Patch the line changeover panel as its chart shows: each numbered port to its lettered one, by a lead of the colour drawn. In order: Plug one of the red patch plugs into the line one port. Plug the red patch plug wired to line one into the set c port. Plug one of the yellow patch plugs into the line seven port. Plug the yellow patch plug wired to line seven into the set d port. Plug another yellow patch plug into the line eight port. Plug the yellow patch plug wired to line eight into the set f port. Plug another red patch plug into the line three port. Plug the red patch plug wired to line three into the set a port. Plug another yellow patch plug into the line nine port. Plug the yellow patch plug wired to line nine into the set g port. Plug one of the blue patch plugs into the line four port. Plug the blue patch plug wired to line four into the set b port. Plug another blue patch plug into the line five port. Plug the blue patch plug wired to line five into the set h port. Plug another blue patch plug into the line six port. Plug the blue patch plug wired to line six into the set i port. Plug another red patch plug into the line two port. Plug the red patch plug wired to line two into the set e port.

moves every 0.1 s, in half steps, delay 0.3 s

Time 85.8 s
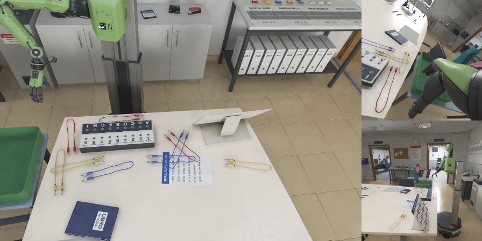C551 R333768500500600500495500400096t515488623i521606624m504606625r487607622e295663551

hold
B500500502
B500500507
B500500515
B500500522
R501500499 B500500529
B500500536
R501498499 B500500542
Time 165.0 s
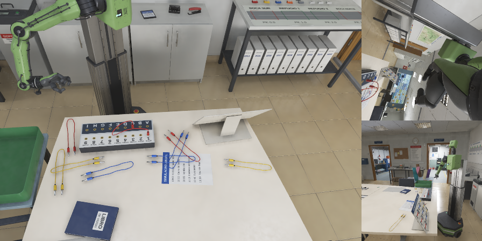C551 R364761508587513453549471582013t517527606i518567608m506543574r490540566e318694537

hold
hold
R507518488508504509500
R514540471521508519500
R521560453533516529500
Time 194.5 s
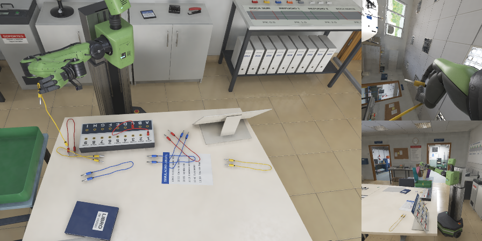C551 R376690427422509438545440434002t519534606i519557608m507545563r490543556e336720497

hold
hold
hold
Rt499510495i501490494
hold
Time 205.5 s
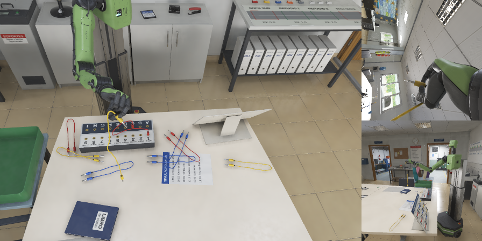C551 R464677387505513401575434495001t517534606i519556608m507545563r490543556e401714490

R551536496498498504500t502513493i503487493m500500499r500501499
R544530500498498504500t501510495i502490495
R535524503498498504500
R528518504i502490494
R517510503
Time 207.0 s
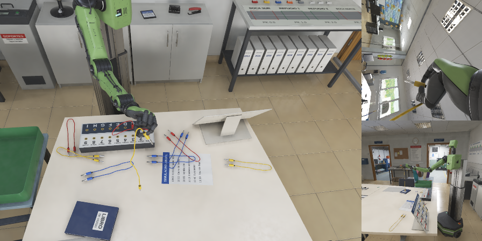C551 R486692384508510401578437500002t518534607i518556608m507545562r490544555e422710492

hold
hold
hold
R496512504499500501500
R488528508497500503500
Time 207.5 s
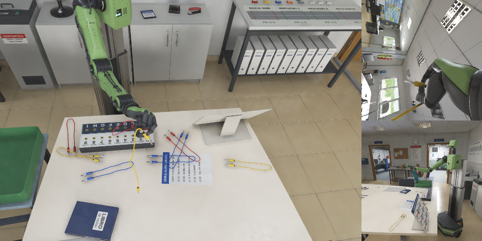C551 R486692383508510401578437500002t518534607i518556608m507545562r490544555e422710492

R483540514496500504500
R480544516496500507500
R477552519494500508500
R472558523493500510500
R465568527491498511500
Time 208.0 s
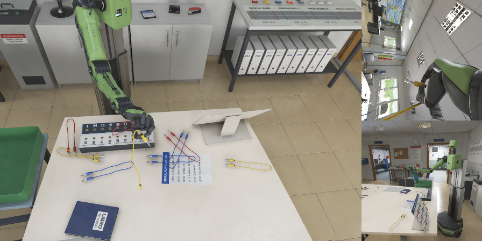C551 R483699385508508401579439501002t518534607i518556608m507545562r490544555e420713493

R459570533491498511500
R454576538491498514500
R448580544490498515500
R440586550488496517500
R437588556490496518500
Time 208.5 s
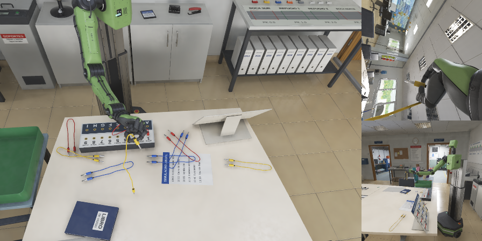C551 R474716393508501400585448506002t518534607i518556608m507545562r490544555e410724499

R436588560492494518500t501512494i502488494m500500501r500499501
R434586564494494520500i502489494
R434586567495494518500t501511494
R436584569498492518500
R437582570501492518500t502513493i503488493
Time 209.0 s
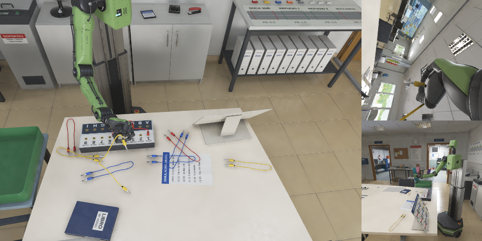C551 R457740408513495401592464514002t518534607i521556609m507545562r490543556e391734511

R437580573502492517500t501511494i502489494
R440578576507492516500
R440576576509494516500
R442574576512494516500
R442574576515496513500
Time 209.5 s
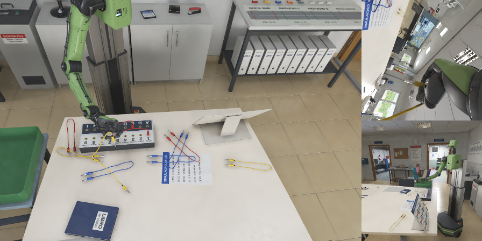C551 R440763428521498402596480521002t518534607i518556608m507545563r490543556e371738524

R447568572517498512500
R450560566517500512500
R456554561518500510500
R460550557518502508500
R466544551518502508500
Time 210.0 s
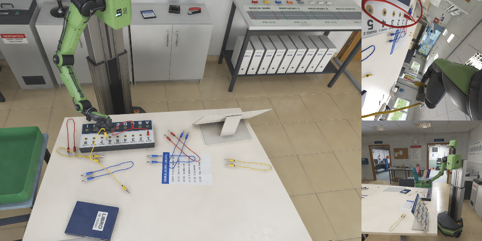C551 R424783448524514404597490523002t517534607i518556608m507545563r490543556e357737538

R470538544518504508500
R473532539515504505500
R476528533513502505500
R481522526511502506500
R487516521508502503500
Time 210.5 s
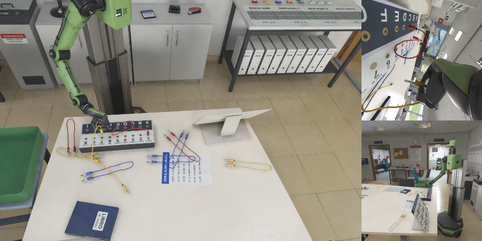C551 R414797462520531407598493519002t517534607i519556608m507545563r490543556e349734547

R493508512504502502500
hold
R500500500
R500500500500500500500
hold
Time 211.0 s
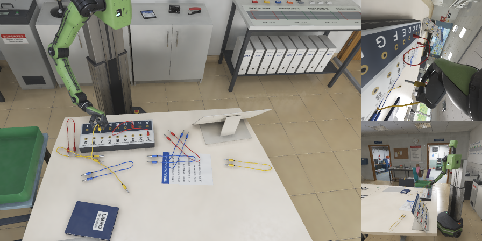C551 R410801468518539409598495517002t517534607i519556608m507545563r490543556e347733551

hold
hold
hold
R500510500503504500500
R500522497507508499500
